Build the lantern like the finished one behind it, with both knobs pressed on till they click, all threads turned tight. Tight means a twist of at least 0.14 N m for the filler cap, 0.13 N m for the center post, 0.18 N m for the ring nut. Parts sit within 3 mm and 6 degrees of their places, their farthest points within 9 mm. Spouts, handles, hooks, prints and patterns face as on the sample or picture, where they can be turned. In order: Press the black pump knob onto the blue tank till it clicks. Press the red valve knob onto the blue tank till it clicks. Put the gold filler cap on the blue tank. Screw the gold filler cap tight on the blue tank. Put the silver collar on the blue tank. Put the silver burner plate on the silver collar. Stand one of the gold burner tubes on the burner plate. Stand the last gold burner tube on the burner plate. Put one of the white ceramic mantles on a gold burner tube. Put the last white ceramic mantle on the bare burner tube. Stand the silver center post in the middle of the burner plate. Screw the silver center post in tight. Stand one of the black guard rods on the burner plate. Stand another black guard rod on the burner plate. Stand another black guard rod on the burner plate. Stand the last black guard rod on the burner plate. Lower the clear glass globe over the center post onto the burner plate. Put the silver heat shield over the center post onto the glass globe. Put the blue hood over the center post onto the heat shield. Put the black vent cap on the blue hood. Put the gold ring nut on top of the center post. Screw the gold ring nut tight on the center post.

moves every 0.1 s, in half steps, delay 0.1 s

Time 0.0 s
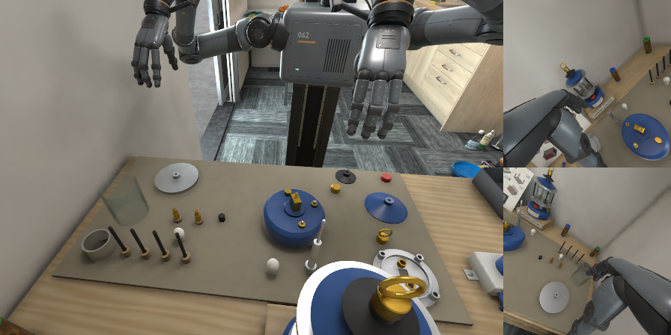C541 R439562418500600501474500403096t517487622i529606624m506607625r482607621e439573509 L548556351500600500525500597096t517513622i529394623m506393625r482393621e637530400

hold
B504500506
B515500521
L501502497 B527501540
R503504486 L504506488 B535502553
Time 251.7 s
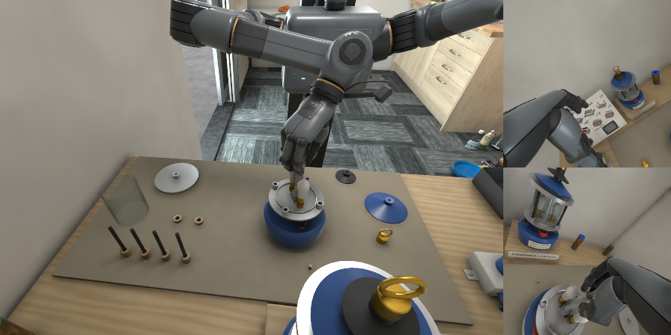C541 R526586350500600500423500437019t515529623i525564624m506564624r487542562e465530410 L581515330500600500508500600096t517513622i529394623m506393625r482393621e643514399

R500496502500420500500t501500500
R499496504500412500500e440500561
R499496504500410500500
R498498502500410498500
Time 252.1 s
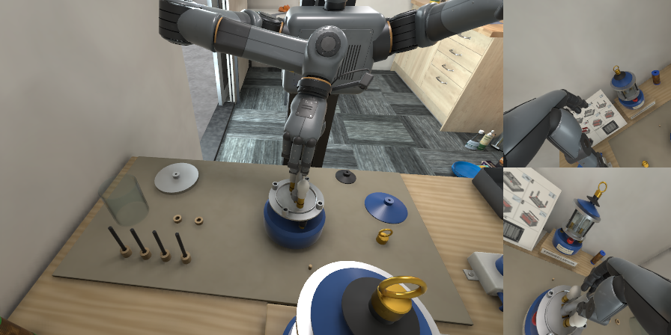C541 R526586350500600500464500407020t517529623i525565625m506565625r487540566e455531419 L581515330500600500508500600096t517513622i529394623m506393625r482393621e643515399

R500498500500412498500t500502499i500498499m500498499
R498500500500412500500t501513497i499492498m500493498r500500498e471496545
R498498498500430500500t500503499i500498499m500498499r500501500
R498498498500466498500t502514496i499493498m500493497r500500498
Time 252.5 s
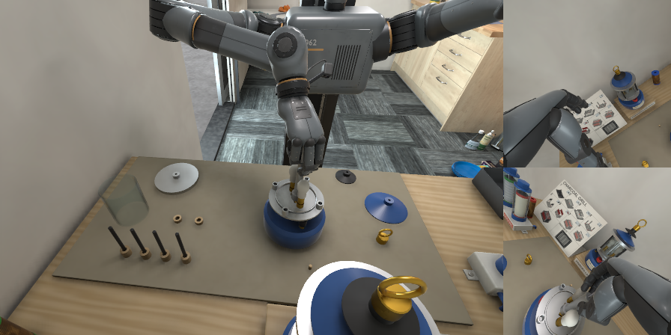C541 R526586350499600500530500404015t517532622i525563624m506563624r487540566e447532430 L581515330500600500508500600096t517513622i529394623m506393625r482393621e643514399

Rt503523491i499490496m500490495r500500497
Rt502522491i499490497
Rt504530485i499487495m500486494r500500497
Rt504532483i499486494m500485492r500500497
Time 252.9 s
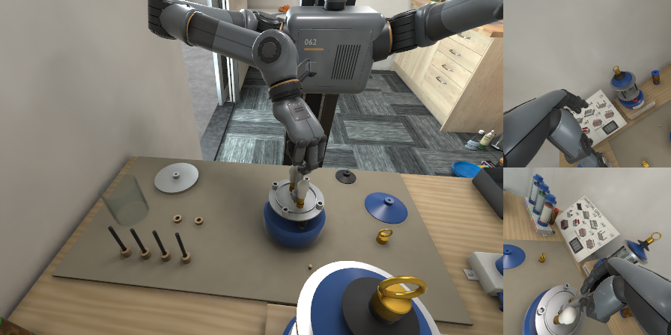C541 R525586350500600500544500410006t517536622i525558623m506560623r487540563e446531432 L581515330500600500508500600096t517513622i529394623m506393625r482393621e643514399

Rt505534482i499484494m500482492
Rm500481491r500500497
hold
Rt505535481i499484493r500501498
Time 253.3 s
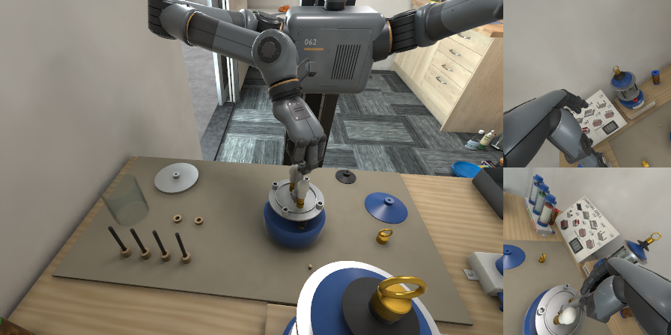C541 R525586350500600499544499410005t517537622i524557623m506560623r487540560e446531432 L581515330500600500508500600096t517513622i529394623m506393625r482393621e643514399

R502502498
R502506498
R502506498502518500500i499485493r500501499
R502506498502548500500
R502506498502568500500
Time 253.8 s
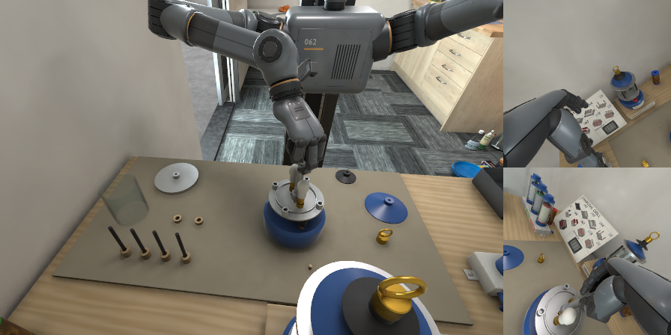C541 R525586350500600499539499408005t517536622i524556623m506560623r487541558e446532432 L581515330500600500508500600096t517513622i529394623m506393625r482393621e643514399

R502506498502574500500r500501499
R499506496500566500500
R497506497500548500500t510535481i499488495m500480489e524494470
R498504498502530500500
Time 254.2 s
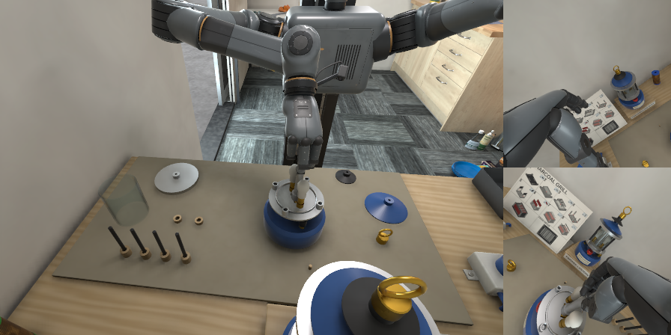C541 R526586350500600499492499400004t512537621i524553622m506561624r486543557e450532425 L581515330500600500508500600096t517513622i529394623m506393625r482393621e643514399

R496504499
Rt514535481i499490495m500479489
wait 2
Rt508519493i500495498m500489495
Rt499500500i500499500m500499500
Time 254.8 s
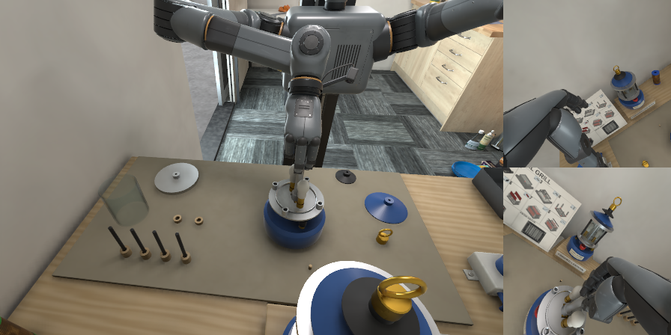C541 R526586350501600500480500402004t511537621i524553622m506561624r486543557e452531423 L581515330500600500508500600096t517513622i529394623m506393625r482393621e643514399

Rt500499500i500501500m500501500
R498504498t500499500i500502500m500501500
Rt501499500i500503500m500502500
Rt501498500i500504501m500502500 L498500500
Rt500497500i500505501m500504500
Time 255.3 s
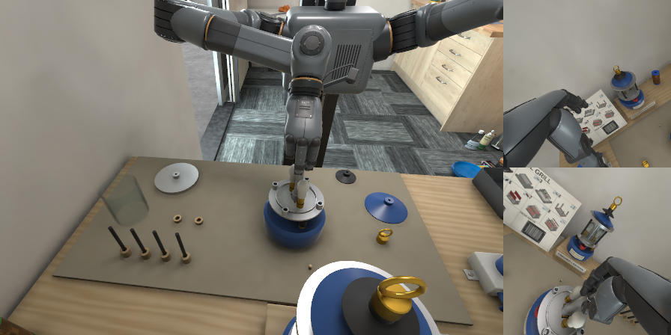C541 R526586350501600500479500402009t510534622i524555622m506564624r486543557e452531422 L581515330500600500508500600096t517513622i529394623m506393625r482393621e643514399

Rt500497499i500505500m500502499
R498502500t500499500m500499500
Ri500501500
Ri500499500
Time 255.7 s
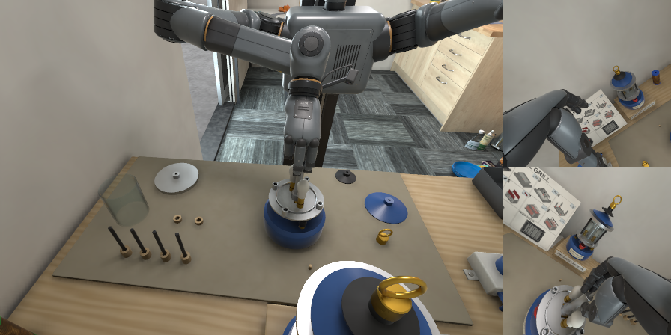C541 R526586350501600500479500402015t511531621i525560622m506566624r486543557e452531422 L581515329500600500508500600096t517513622i529394623m506393625r482393621e643514399

hold
hold
R500478500i500499500
R500454500
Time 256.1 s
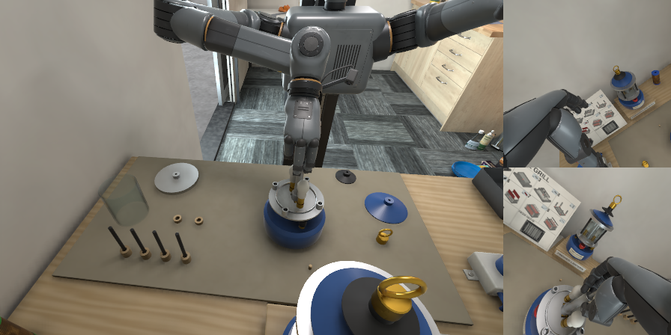C541 R526586350501600500479500402014t511532622i525560623m506564624r486543557e452531422 L581515329500600500508500600096t517513622i529394623m506393625r482393621e643514399

R500430502
R498416500t502495501i500505501m500503500r500499503
R476430493498494500500t504493501i501509501m500505500r500498506
R453458484498488500500t504493501i501509501r500497507
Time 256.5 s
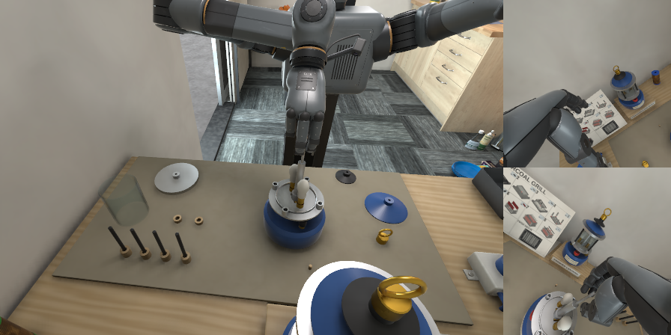C541 R525571350501600500480500402017t512530622i525561623m506566624r487542558e453527424 L581515330500600500508500600096t517513622i529394623m506393625r482393621e643514399

R431498475496484501500t503496501i501506501m500503500r500499506e467504546
R415530468496480499500t502498501i500503501r500500504e463514553
R409546467496478499500i500502501r500500503
R409548467494476499500
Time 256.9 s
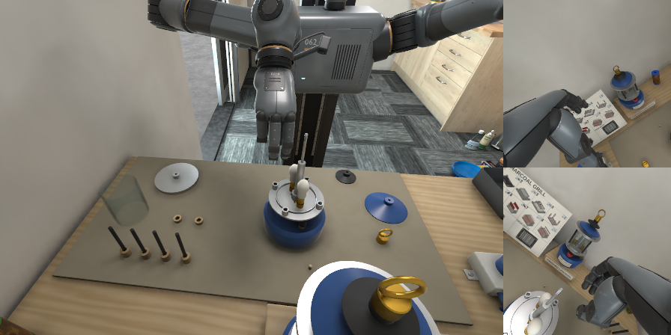C541 R509572344501600497493497400029t516524623i526569624m506570624r487540565e447527433 L581515330500600500508500600096t517513622i529394623m506393625r482393621e643514399

R409548467494476499500t501500500
R411546469494478499500
R411546469494478499500
R409546467494478499500
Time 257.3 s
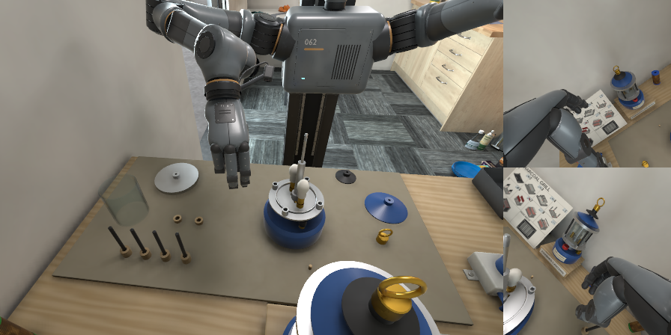C541 R490582337502600493510493401030t517524624i526570625m506570624r487540567e441532443 L581515330500600500508500600096t517513622i529394623m506393625r482393621e643514399

R409546467494478499500
R411546467494478501500
R417542469496480501500e502510489
R428536473496482501500e504510483
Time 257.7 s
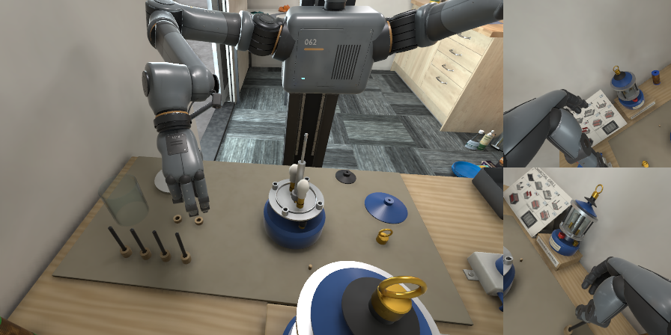C541 R470593330504599490527489404030t517524624i526570625m506570624r487540567e440535444 L581515330500600500508500600096t517513622i529394623m506393625r482393621e643514399

R446528479496486501500e504512481
R462520486496490501500
R480510492498494500500
R494502499
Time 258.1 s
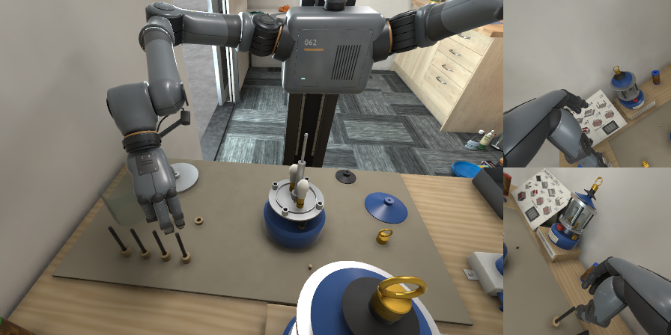C541 R459598325505599488535487407030t517524624i526570625m506570624r487540567e440538441 L581515329500600500508500600096t517513622i529394623m506393625r482393621e643515399

hold
hold
hold
hold
hold
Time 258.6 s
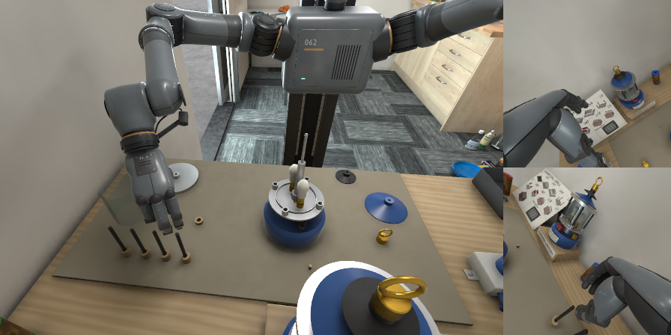C541 R459598325505599488536487408030t517524624i526570625m506570624r487540567e440538441 L581515330500600500508500600096t517513622i529394623m506393625r482393621e643515399

R500520500
R500542502
R500556502
R500556500t500503500i500497500m500498500
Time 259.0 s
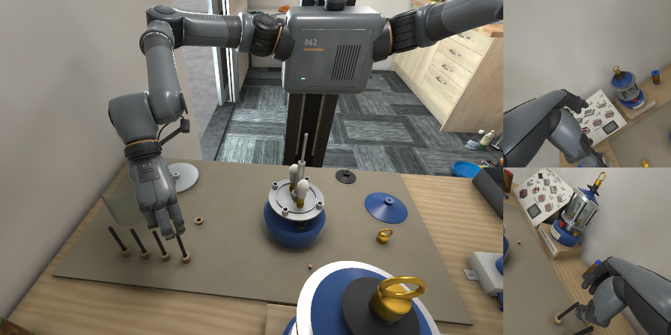C541 R459604326505599488536487407030t517524624i526570625m506570624r487540567e440539440 L581515330500600500508500600096t517513622i529394623m506393625r482393621e643515399

R500548500t500505500i500495500m500496500
R500532500t500504500m500496500
R500514500t500503500m500499500
R500504500t500501500m500499500
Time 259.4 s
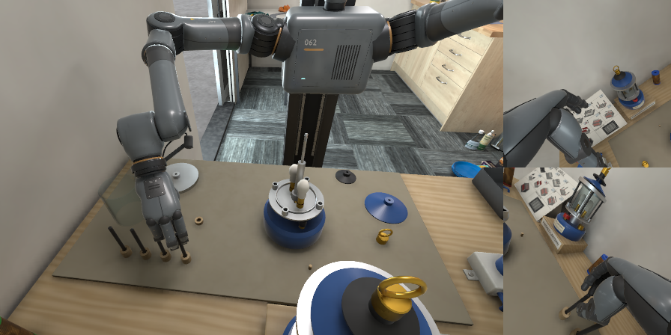C541 R459613326505599488536487408022t517528624i525566625m506566624r487540567e441543438 L581515329500600500508500600096t517513622i529394623m506393625r482393621e643515399

Rt500502500i500498500
Ri500497500m500498500
Rt500505500i499494500m500496500
Ri499494500m500496500
Rt500505500i499494500m500496500
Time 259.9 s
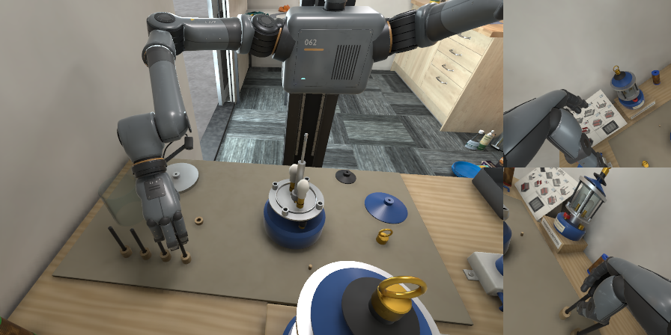C541 R459613326505599488536487408017t517530624i525562625m506564624r487540567e441543438 L581515330500600500508500600096t517513622i529394623m506393625r482393621e643515399

Rt500504500i499494500m500496500
Rt500504500i499494500m500496500
Rt500505500i499494499m500496500
Rt500505500m500495500
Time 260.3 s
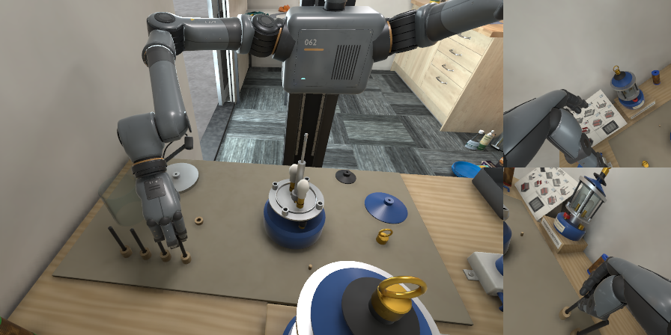C541 R459613326505599488536487408005t517536624i524555625m506559624r487540567e441543438 L581515330500600500508500600096t517513622i529394623m506393625r482393621e643515399

Rt500505500m500495500
Rt500502499m500500499
Rt500505497i500498499m500499498r500500499
Rt501508497i500496499m500497498r500500497
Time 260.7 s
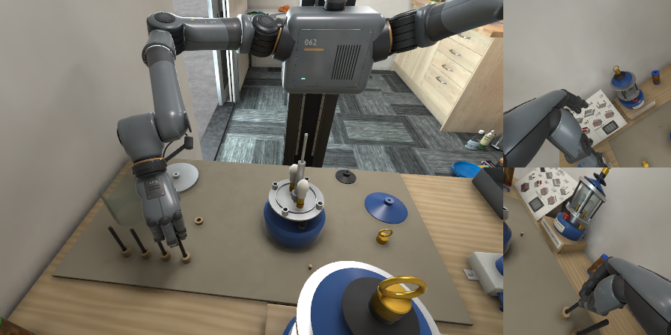C541 R459613326505599488536487408000t517539624i524552624m506556625r487540567e441543438 L581515330500600500508500600096t517513622i529394623m506393625r482393621e643515399

hold
Rt500505498r500500497
Rr500500497
Rt500505498m500495498r500500497
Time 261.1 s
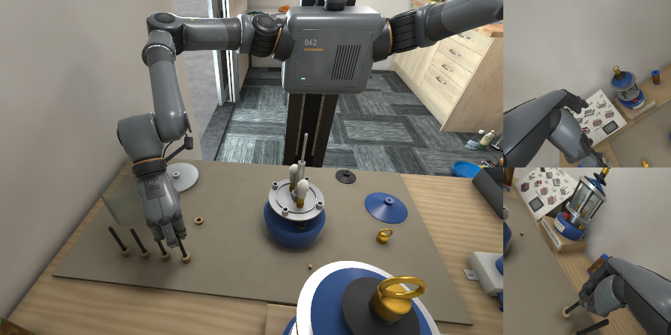C541 R459613326505599488536487408000t517541623i524550624m506557624r487540564e441543438 L581515330500600500508500600096t517513622i529394623m506393625r482393621e643515399

Rm500496498r500500497
R500496500r500500497
R500478500
R502458502r500501498
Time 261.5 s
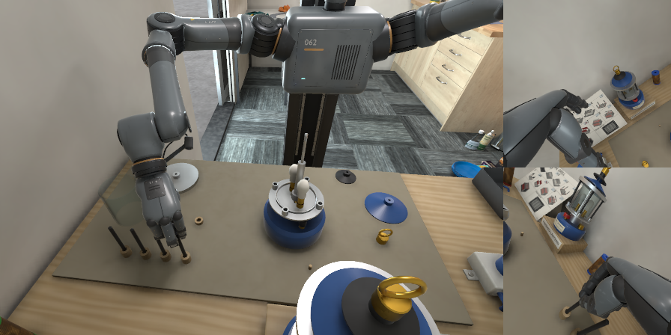C541 R459613326505599488536487408000t517540623i524549624m506557624r487540560e441543438 L581515330500600500508500600096t517513622i529394623m506393625r482393621e643515399

R510444506500496502500
R521440512500490502500
R544440523500482500500r500501499e498474519
R565442533500474500500e498474519
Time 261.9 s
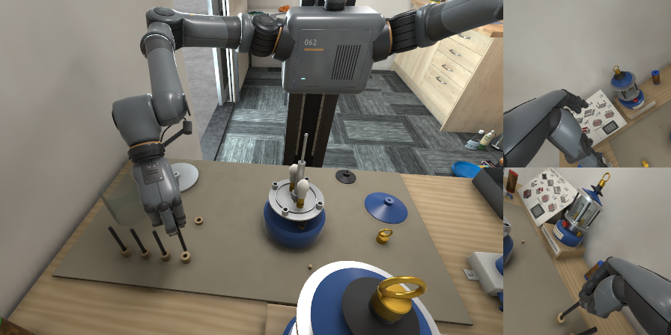C541 R461602327504599488539487409000t517540623i524549624m506557624r487541558e440540441 L581515330500600500508500600096t517513622i529394623m506393625r482393621e643515399

R574444539500470500500e498482517
R577444542502468500500r500501499e499484515
R579442542502466500500e502482508
R579440542502466500500
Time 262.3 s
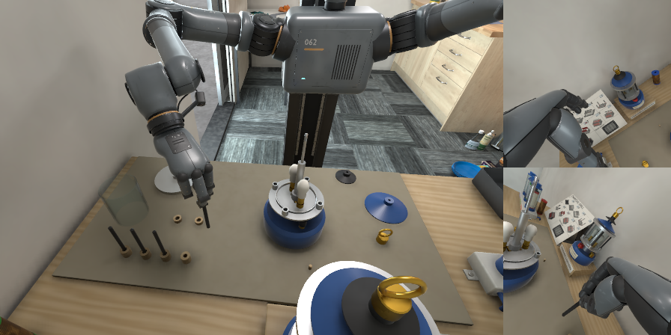C541 R476590335507599489557487419000t517540623i524549624m506557624r487542557e440535445 L581515330500600500508500600096t517513622i529394623m506393625r482393621e643515399

R579440540502466500500
R581440541502466498500
R581440541500466498500
R579442540500468500500
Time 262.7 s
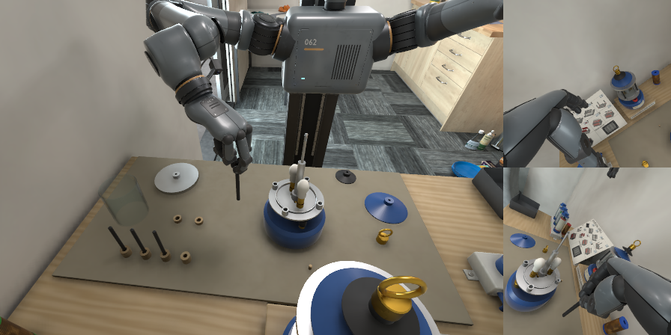C541 R494577343509599492576487436000t517540623i524549624m506557624r486543556e440532445 L581515330500600500508500600096t517513622i529394623m506393625r482393621e643514399

R581440541502468500500
R579442540502468500500
R581440539500466500500e516482472
R579444540500466500500
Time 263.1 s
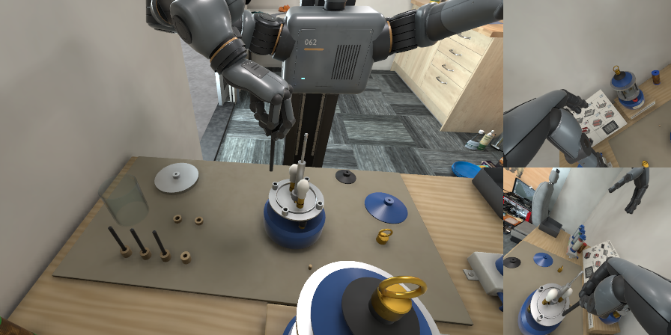C541 R511564352511599494589487456000t517540623i524549624m506557624r486543556e442530441 L581515330500600500508500600096t517513622i529394623m506393625r482393621e643514399

R581460541502466500500
R577484540502468500500
R554526529500478500500
R528564514500488500500
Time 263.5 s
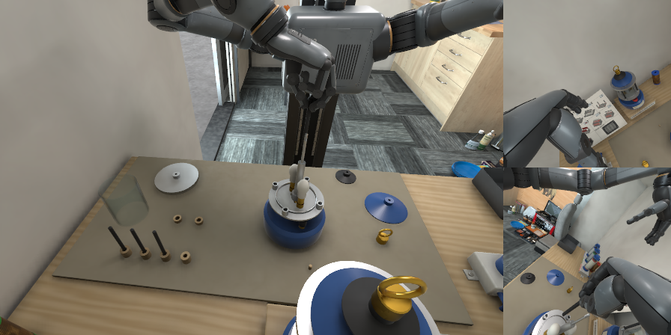C541 R528556361512599497597488480000t517540623i524549624m506557624r486543556e446528434 L581515330500600500508500600096t517513622i529394623m506393625r482393621e643514399

R509582504e496518499
R502580502e494518501
R500562500500500498500e496512501
R500544500e496510501
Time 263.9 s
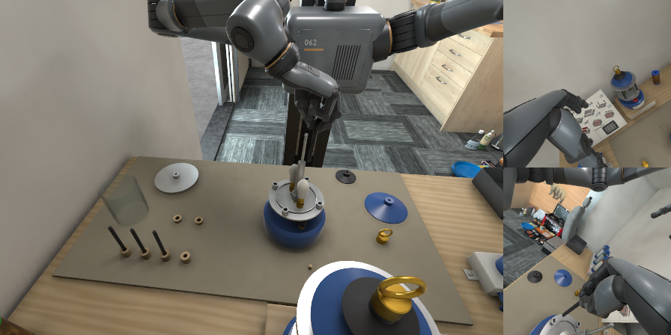C541 R532571363512599498598488485000t517540623i524549624m506557624r486543556e446531432 L581515329500600500508500600096t517513622i529394623m506393625r482393621e643515399

R500524502
hold
hold
hold
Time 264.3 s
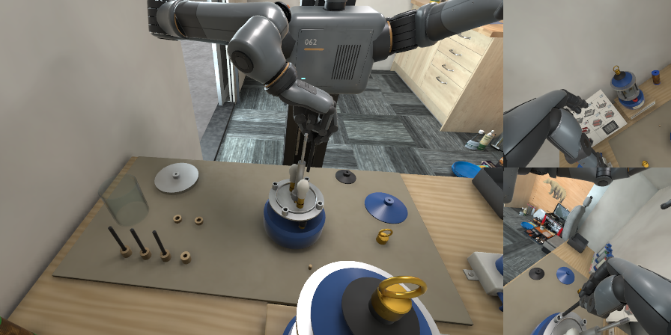C541 R532577363513599498598487485000t517540623i524549624m506557624r486543556e445533433 L581515330500600500508500600096t517513622i529394623m506393625r482393621e643514399

hold
hold
hold
hold
R498510500
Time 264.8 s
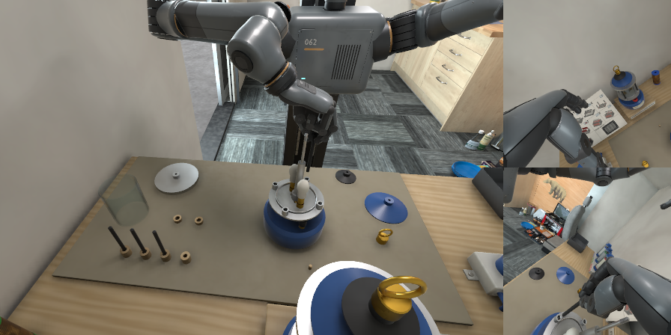C541 R532577363513599498598487485000t517540623i524549624m506557624r486543556e445533433 L581515330500600500508500600096t517513622i529394623m506393625r482393621e643514399

R497520503500500498500
R497524503
R497520503500500498500
R498516502500500498500
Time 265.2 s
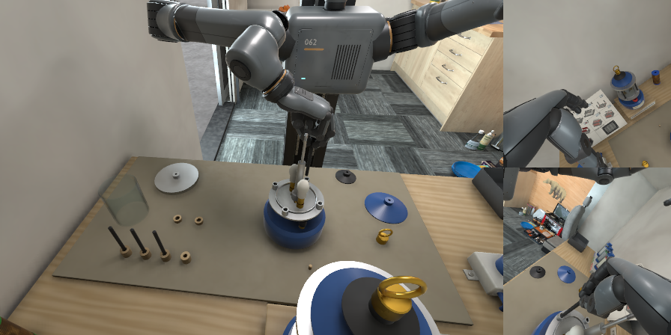C541 R531581363514599498598486485000t517540623i524549624m506557624r486543556e445534433 L581515330500600500508500600096t517513622i529394623m506393625r482393621e643514399

R502508500
R503506497
R502506498
R502506500
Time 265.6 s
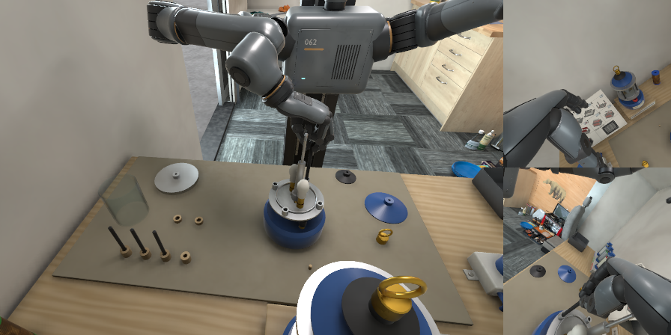C541 R532583363514599497598485485000t517540623i524549624m506557624r486543556e444535433 L581515330500600500508500600096t517513622i529394623m506393625r482393621e643514399

R502506500
R502506500t501505499m500495498
R500506500
R498504500
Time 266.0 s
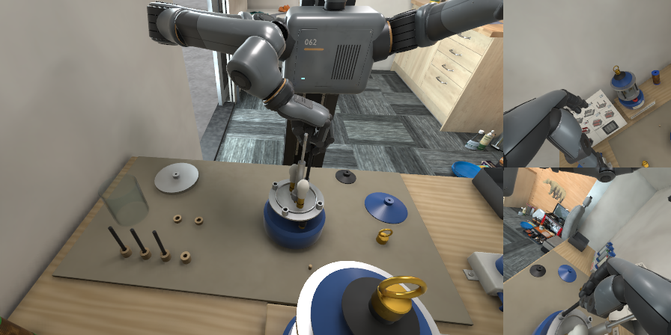C541 R532584363514599497598485485000t517540623i524549624m506556624r486543556e445535433 L581515330500600500508500600096t517513622i529394623m506393625r482393621e643514399

hold
hold
hold
R500510500
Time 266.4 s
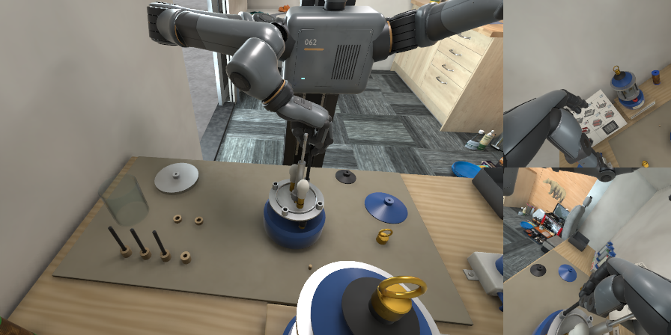C541 R532585363514599497598485485000t517540623i524549624m506556624r486543556e444536433 L581515330500600500508500600096t517513622i529394623m506393625r482393621e643514399

R500518498t500504499m500497499
Rt500501500i500499500m500499500
Rt500499500i500501500m500501500
Rt500498500i500502500m500501500
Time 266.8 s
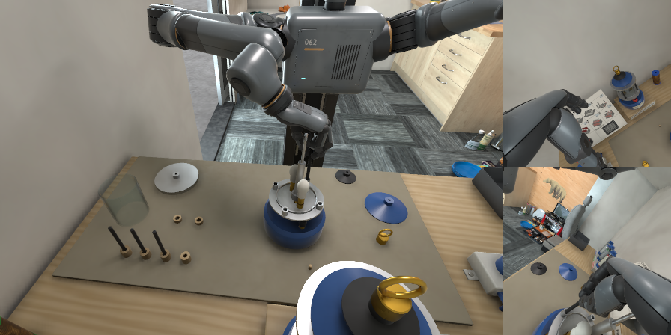C541 R532587363514599498598485485000t517539624i524549624m506556624r486543556e444537432 L581515329500600500508500600096t517513622i529394623m506393625r482393621e643514399

R500502502t500498500i500503500m500502500
Rt500497500i500504500m500502500
R500500500t500494500i501509501m500506500r500499502
Rt500492500i501513501m500509500r500499505
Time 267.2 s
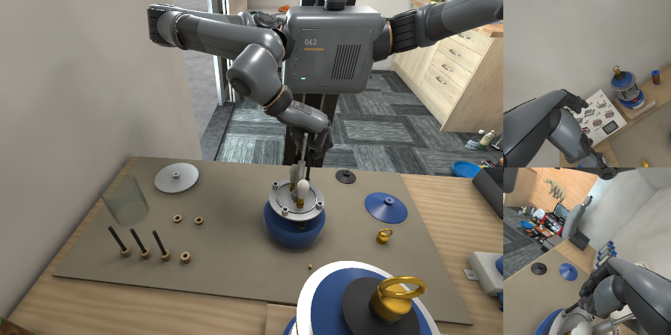C541 R532588363514599497598485485003t517537624i524552624m506559624r486543556e444537433 L581515330500600500508500600096t517513622i529394623m506393625r482393621e643514399

Rm500506500r500498506
Rm500502500r500498506
Rt500498500i500503500r500499505
Rr500500504
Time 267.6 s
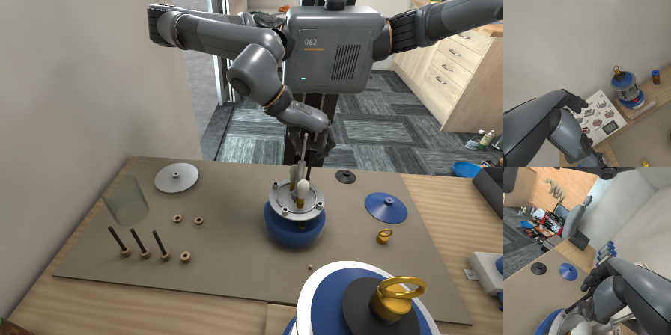C541 R532587363514599497598485485019t517530624i525564625m506566624r487540563e444537433 L581515330500600500508500600096t517513622i529394623m506393625r482393621e643514399

hold
hold
hold
R500478500
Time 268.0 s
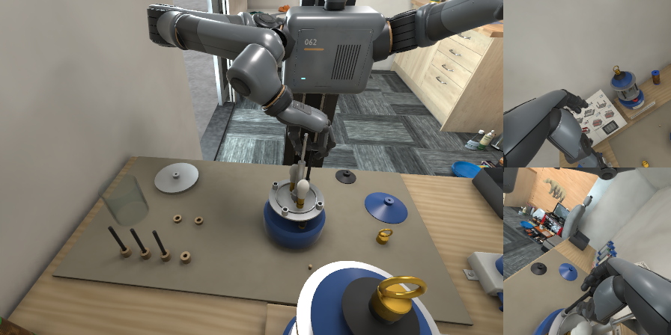C541 R532587363514599497598485485020t517529624i525565625m506565624r487540566e444537432 L581515330500600500508500600096t517513622i529394623m506393625r482393621e643514399

R500454500
R500432500
R500414500e507472503
R491404498e507468505
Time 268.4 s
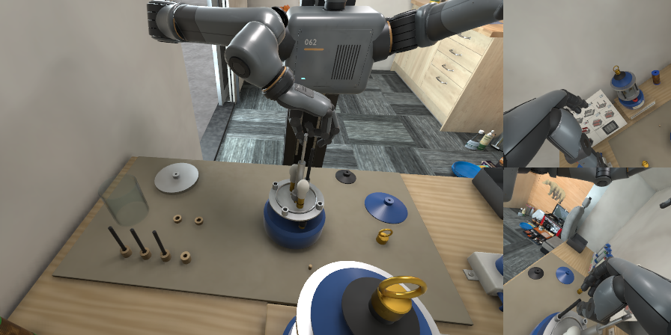C541 R532576363514599497598485485020t517529624i525565625m506565624r487540566e445534433 L581515329500600500508500600096t517513622i529394623m506393625r482393621e643514399

R478406493500504500500t500497500i500503500m500503500e505474505
R450436478500508500500t500495500i500505500m500505500e498486511
R423474468500510500500e493496516
R407506461502512500500
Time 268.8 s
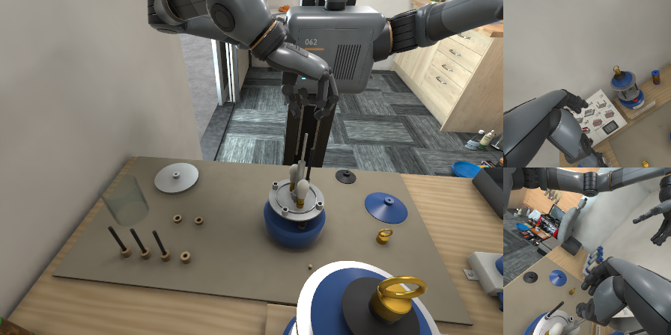C541 R524560359514599496597486481026t517526624i525569625m506568624r487540566e445529435 L581515330500600500508500600096t517513622i529394623m506393625r482393621e643514399

R405526462502514502500
R407532460500514502500
R409532461500512500500
R407532462500512500500
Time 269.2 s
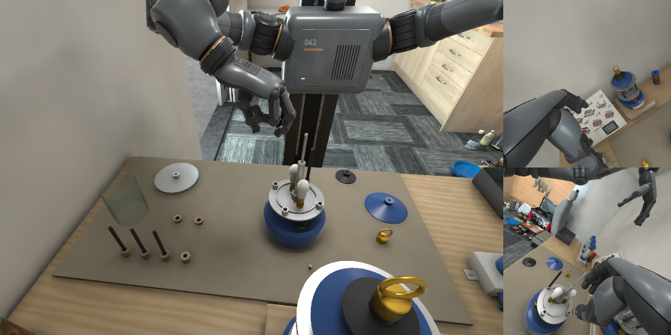C541 R503565351514599496595486472029t517524623i526570625m506570624r487540566e443531438 L581515329500600500508500600096t517513622i529394623m506393625r482393621e643515399

R407532462500512502500e498508500
R409534461498514502500
R409532461498514502500
R409532461500514502500
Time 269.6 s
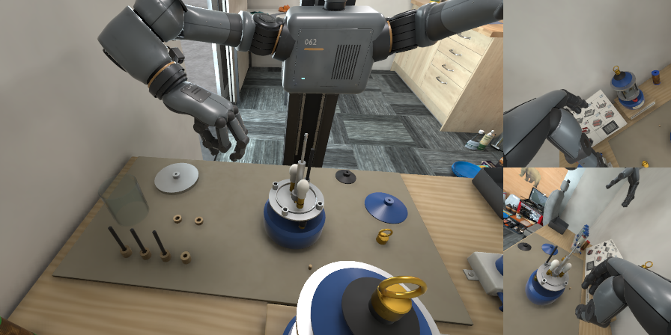C541 R483572342513599495592486462029t517524624i526570625m506570624r487540566e442534438 L581515330500600500508500600096t517513622i529394623m506393625r482393621e643514399

R409532461500512502500
R407532462500512502500
R409534461500514502500e515516468
R412538463500514502500e520516461
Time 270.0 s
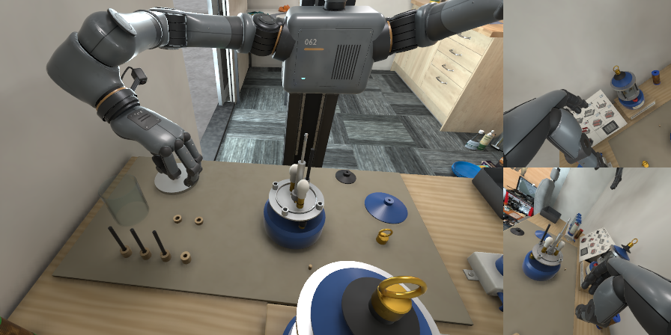C541 R463579334512599494588487454029t517524624i526570625m506570624r487540566e444538433 L581515330500600500508500600096t517513622i529394623m506393625r482393621e643514399

R418542465498512500500e523522456
R439556473498508500500e524524460
R459564483500506502500
R479556490
